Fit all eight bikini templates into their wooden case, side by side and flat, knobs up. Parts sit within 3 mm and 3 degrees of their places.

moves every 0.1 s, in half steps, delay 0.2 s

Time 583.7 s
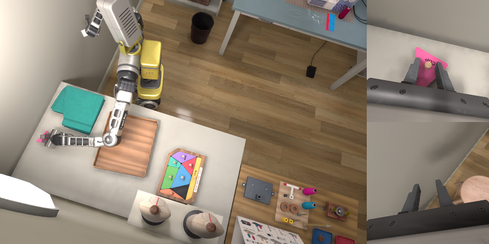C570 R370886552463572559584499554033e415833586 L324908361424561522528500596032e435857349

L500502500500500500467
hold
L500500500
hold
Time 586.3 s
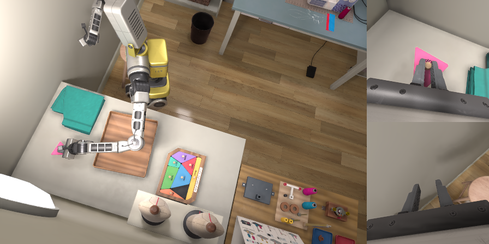C570 R365886527450572549569499572033e399833569 L366888333421562505506499600013e485846342

B483499549
L498500500 B488500536
R498502502 B493500520
L496502501
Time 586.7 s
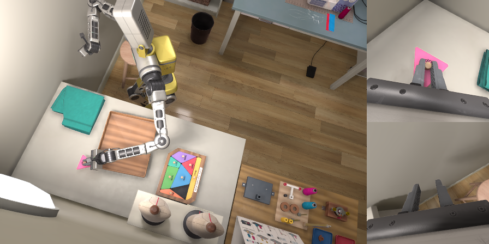C570 R365886511443572540557499582033e394833560 L397888319421561493490499600013e508845345

R501500504 L496502503
R500500502
hold
hold
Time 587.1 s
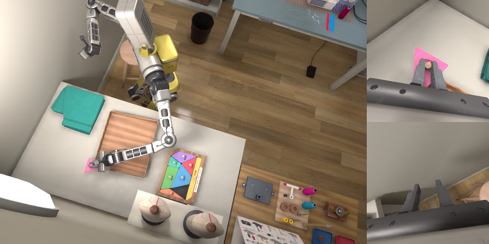C570 R366886508442572538554499584033e393833558 L403888317422562490487500599013e514846347

hold
L508500497500490500500
L516502496500478500500
L523502494500470500500
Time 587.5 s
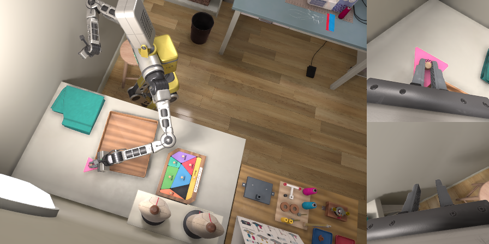C570 R366886508442572538554499584033e393833558 L403888317422562488484500599013e514845347

L525502492500466500500
L529502492500462500500
L531502489500460500500
L533500489500460500500
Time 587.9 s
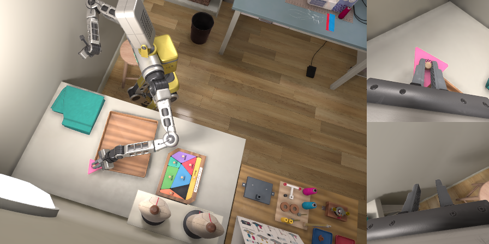C570 R366886508442572538554499584033e393833558 L409889315428562469460500592013e518841347

L535500489500462500500
L537500488500462500500
L537502488500462500500
L539502490500462500500
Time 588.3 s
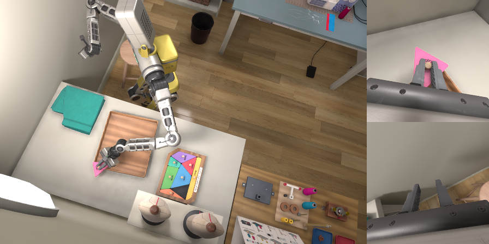C570 R366886508442572538554499584033e393833558 L417889313440562449436500577013e520840347

L541502490500462500500
L543502490500460500500
L543502490500460500500
L545502487500462500500
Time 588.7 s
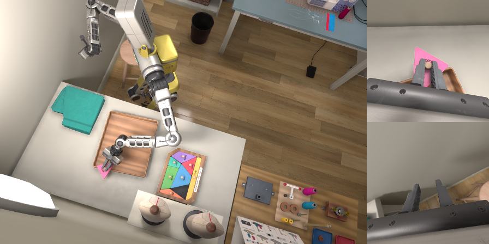C570 R366886508442572538554499584033e393833558 L424889311454561436419500558013e520842347

L547502487500462500500
L551502486500462500500
L551502488500462500500
L553504488502462498500
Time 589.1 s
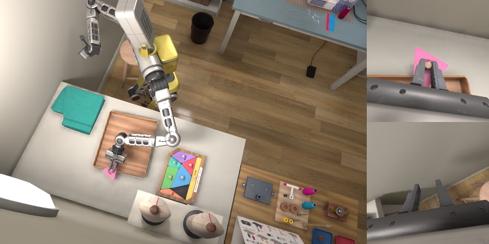C570 R366886508442572538554499584033e393833558 L434890308474561425405500532013e520846348

L553502486500462498500
L555502486500462500500
L557502488500462500500
L559502487500462500500e499484494
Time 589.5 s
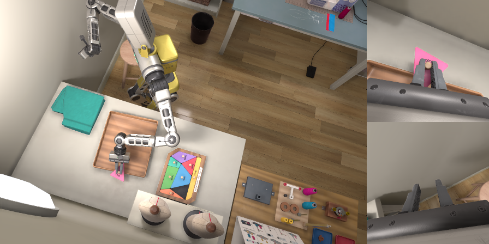C570 R366886508442572538554499584033e393833558 L446890306497562421400500504013e519848349

L559502487500462500500e499474492
L560500485500462500500e499472492
L562502485500462498500e501476494
L564500484500462498500e506484497
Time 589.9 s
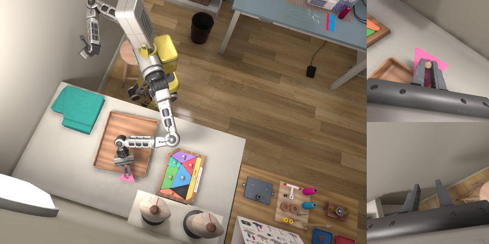C570 R366886508442572538554499584033e393833558 L460891302522562424404500472013e519844348

L567500486500462500500
L569502486500462500500
L568502484500462500500
L570500484500462500500
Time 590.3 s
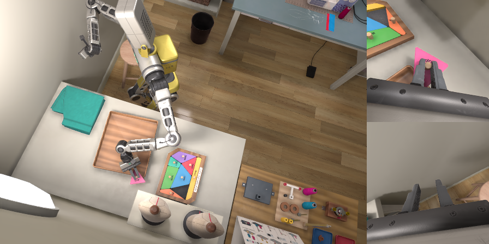C570 R366886508442572538554499584033e393833558 L473891299540561432414500449013e520841347

L570500484500464500500
L572502483500464500500
L575502485502462500500
L575500485500462500500
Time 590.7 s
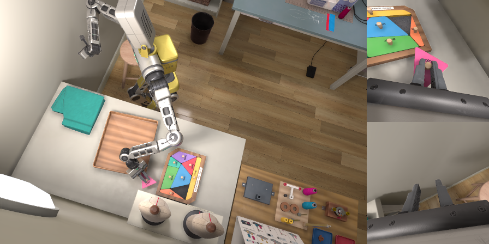C570 R366886508442572538554499584033e393833558 L490892295559562448434500425013e522834347

L576500483500462500500
L578502482500462500500
L580502482500462500500
L582502482500462498500
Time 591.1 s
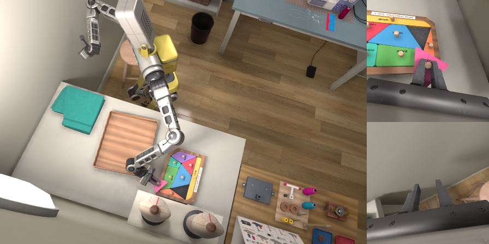C570 R366886508442572538554499584033e393833558 L507892292572562468459500409013e522827346

L582504482500464498500
L584520481500464500500
L582532480500464500500
L574538483500468500500
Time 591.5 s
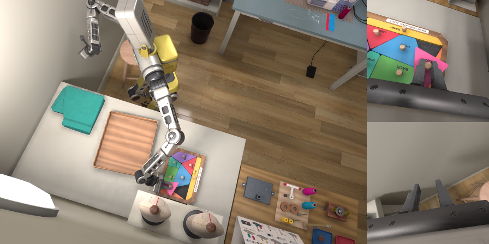C570 R366886508442572538554499584033e393833558 L525894287578562489486500401013e522831347

L561534487500474498500
L541526492500484498500
L519522495500494498500
L508512497500498498500
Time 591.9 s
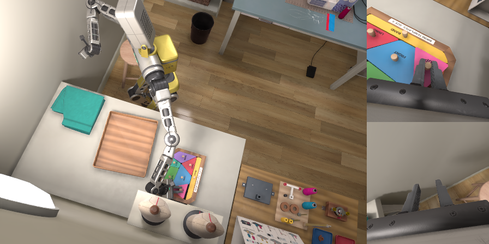C570 R366886508442572538554499584033e393833558 L539901285578562506507501400013e517846348

hold
hold
hold
hold
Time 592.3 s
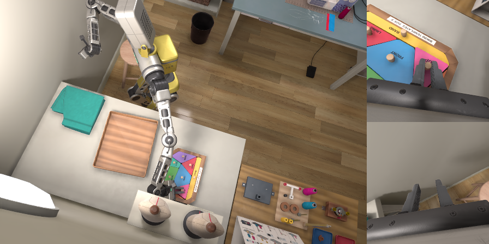C570 R366886508442572538554499584033e393833558 L540903284579561506508500400013e515848348

hold
hold
L498498498
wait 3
L502502502
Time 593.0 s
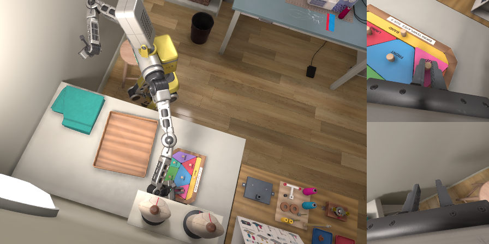C570 R366886508442572538554499584033e393833558 L540902284579561506508500400013e514848347

L502506502
L502508500
L500512500
L500512500
L500510500
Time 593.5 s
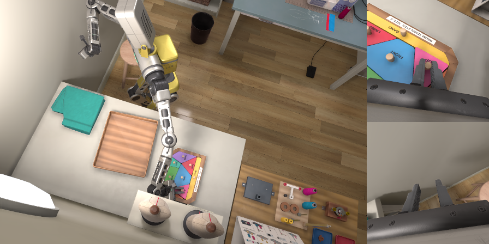C570 R366886508442572538554499584033e393833558 L540903284579561506508500400013e514849348

hold
L500504500498500500520
L500502500
hold
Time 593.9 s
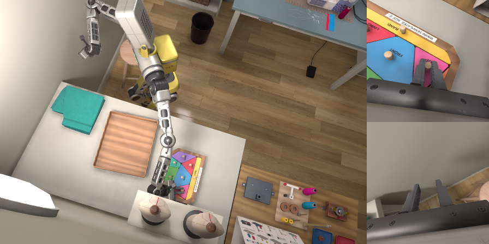C570 R366886508442572538554499584033e393833558 L540905284579561506508501400013e513850348

hold
hold
hold
hold
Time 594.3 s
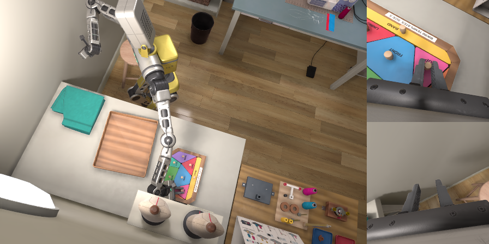C570 R366886508442572538554499584033e393833558 L540906284579561506508500400033e513850348

hold
L476490500
L458480500502500498500e483488494
L480464513502500488500e509474495
L514448528501500478500
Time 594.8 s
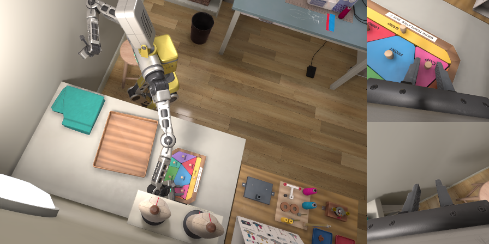C570 R366886508442572538554499584033e393833558 L537904284579561506508500400033e511849347

L530446536502500473500
L527448534502500475500
L515452522502500484500
L505456509
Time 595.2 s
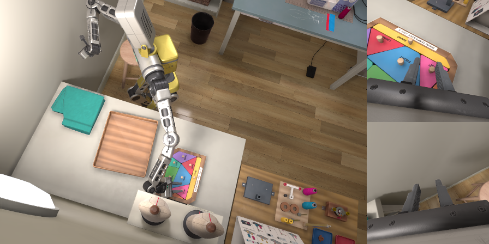C570 R366886508442572538554499584033e393833558 L539894290588548506507500400033e520839347

L500474502
hold
hold
hold
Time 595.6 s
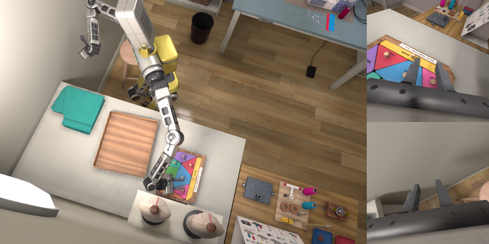C570 R366886508442572538554499584033e393833558 L540887292590543506507500400033e522833347

hold
hold
hold
hold
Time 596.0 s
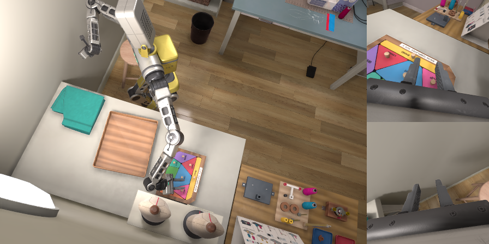C570 R366886508442572538554499584033e393833558 L540887292590543506507500400033e522833347

hold
hold
hold
hold
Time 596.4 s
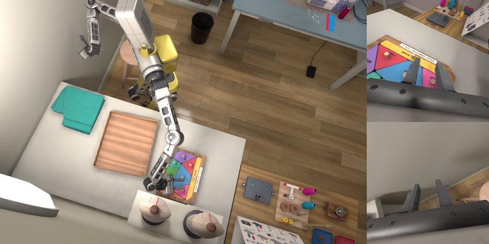C570 R366886508442572538554499584033e393833558 L540887292590543506507500400033e522833347

done
